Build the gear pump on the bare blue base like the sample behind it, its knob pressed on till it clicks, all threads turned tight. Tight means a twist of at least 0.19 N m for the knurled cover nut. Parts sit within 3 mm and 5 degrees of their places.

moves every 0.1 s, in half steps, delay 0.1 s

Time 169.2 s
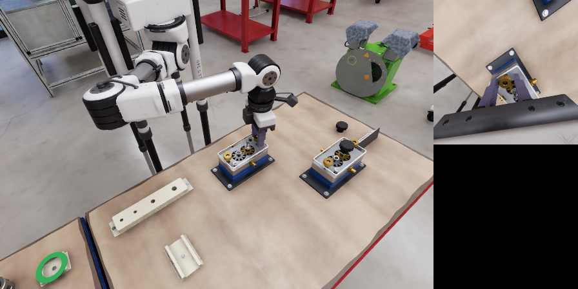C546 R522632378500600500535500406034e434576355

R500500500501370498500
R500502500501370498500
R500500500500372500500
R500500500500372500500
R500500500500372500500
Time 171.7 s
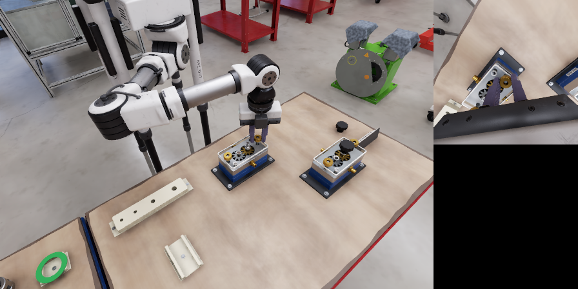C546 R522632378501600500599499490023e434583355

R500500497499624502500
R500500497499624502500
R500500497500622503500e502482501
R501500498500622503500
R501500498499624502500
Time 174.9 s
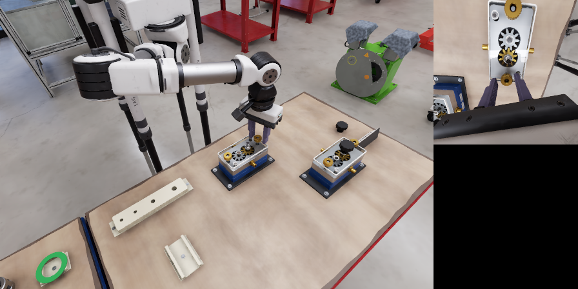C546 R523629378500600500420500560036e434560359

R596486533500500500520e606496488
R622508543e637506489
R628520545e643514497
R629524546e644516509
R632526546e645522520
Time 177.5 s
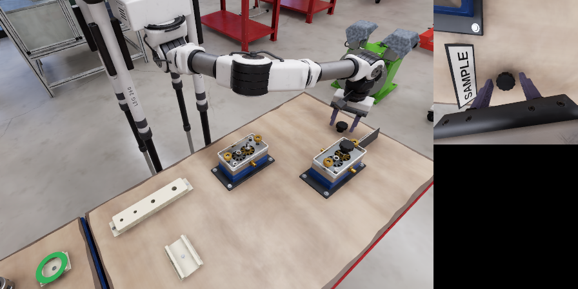C546 R599649406500600500419500559056e515576377

R500500500500502500460
R500500500500500500460
R500500500500500500460
hold
hold
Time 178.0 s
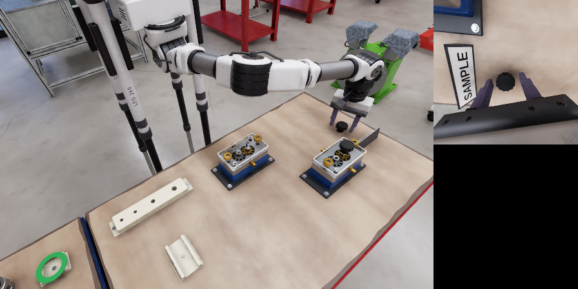C546 R599649406500600500419500559049e515576377

R500498500500500500460
hold
hold
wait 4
R485478493500502500500
R465456485500504500500
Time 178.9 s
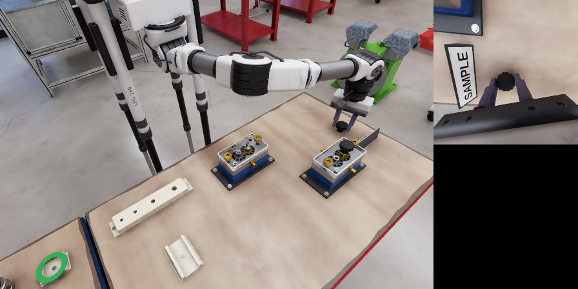C546 R599648406500600500419500559036e515576377

R431442472500506500500
R404446461500508500500
R385454453502512501500
R376458450502514501500e381464444
R373460451502516501500
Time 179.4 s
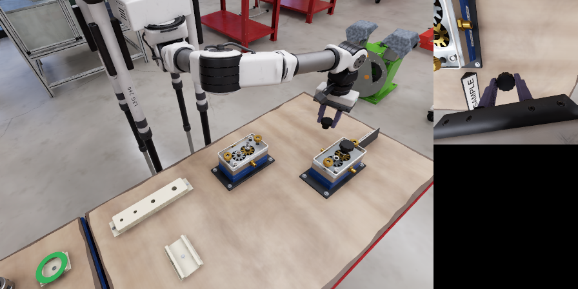C546 R578636398501600500424501565036e497566367

R375460449502516501500
R376460450500516503500
R376460450500516503500
R376460450500514500500e364474495
R375460449500514500500e357482503
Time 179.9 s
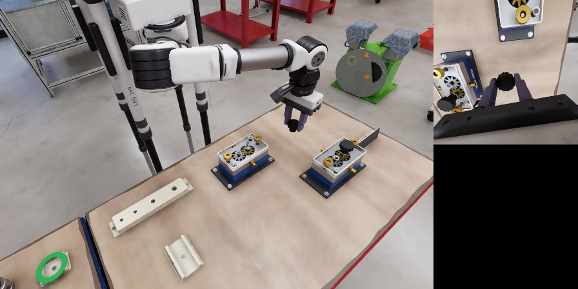C546 R547626385500600500434501575036e464557359

R375462449502514501500e358486514
R378466452502512501500e364490525
R394484458502510501500e384500526
R417504467e409508522
R453520481e451512510
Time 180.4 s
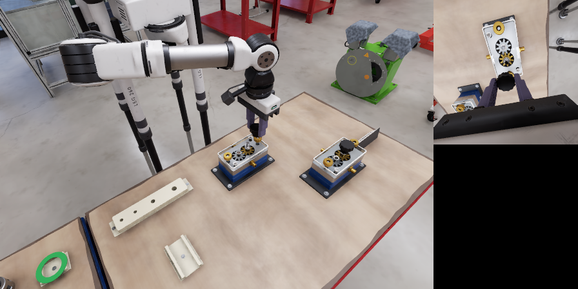C546 R518619374500600500442500581036e429554363

R481524491499502502500e483510501
R498516499
hold
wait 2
R500502500
R499504502
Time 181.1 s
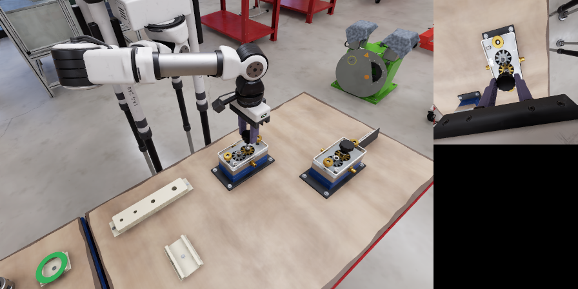C546 R514623372500600499442500582036e424556364

R499508502
R499510502
R500512500
R500510500
R500506500
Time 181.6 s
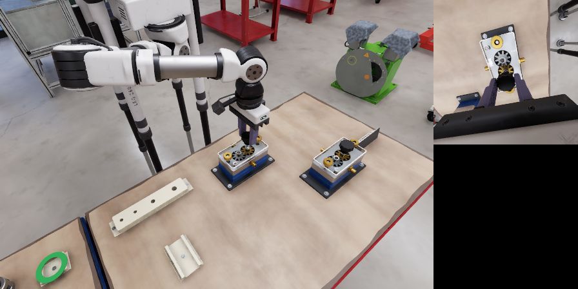C546 R513625372500600500442500582036e423556363

hold
hold
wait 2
R500504500
R500508500
R500512500
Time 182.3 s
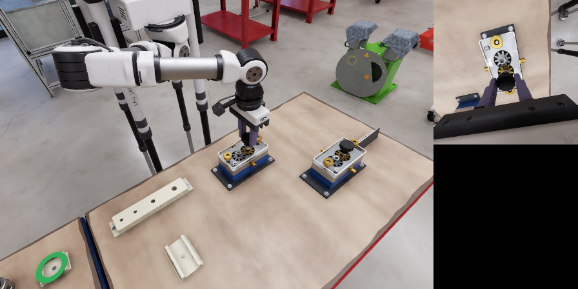C546 R513626372500600500442500582036e424557363

R501512498
R501512498
R500510500
R500510500
R498512499
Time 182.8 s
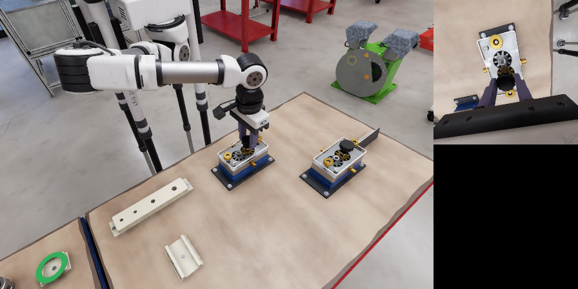C546 R514628372500600500442500582036e424558363

R498516499
R500522497
R500526497
R500528497
hold
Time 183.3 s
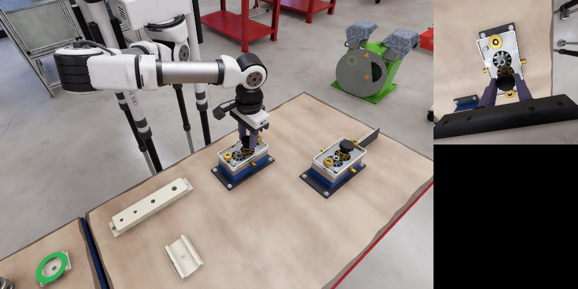C546 R513629372500600499442500582036e424558362

hold
R500514497
R500504497500500500512
R500502497
hold
R500500500
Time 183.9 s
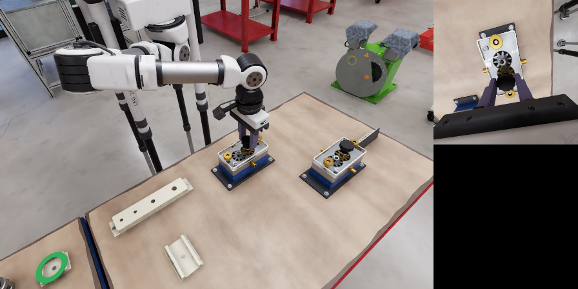C546 R513629372500600499442500582045e424558363

R500492500
R500466500
R497438503
R486416517
R472412532500500500540e469476523
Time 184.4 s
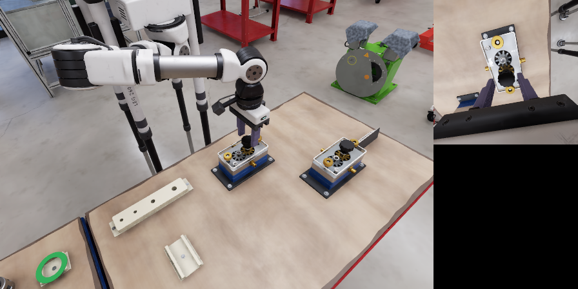C546 R513623372500600499442501582048e423555364

R459422547500500500540e461508514
R453438554502500501540e461516511
R458458548502500501540
R468474536502500501540
R483490520500500500540
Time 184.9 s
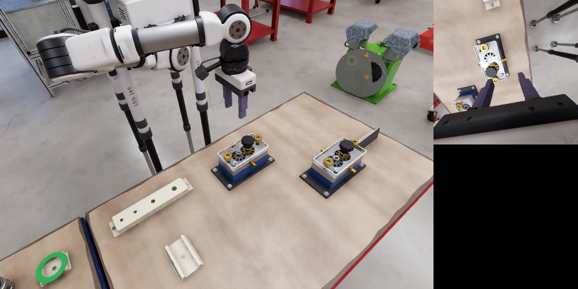C546 R504605383500600499442501582059e415553369

R493498508500500500536
hold
hold
hold
hold
